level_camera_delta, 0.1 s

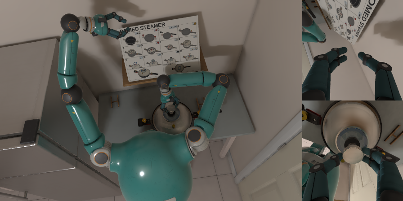R -20 1129 633, 12 98 -13, 80 -1 59, 43, tips 0 -30 145, 12 30 147, -12 29 146. L -197 621 783, 77 48 42, -19 -44 87, 26, tips 0 22 146, 12 -21 147, -12 -21 147. Base. Camera 2178, -10 85 52, 99 12 0

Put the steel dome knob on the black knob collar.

R499514499502500500485t500517495i500486496m500487497 L500500500500500500501t500500500i500500500m500500500 B500500500
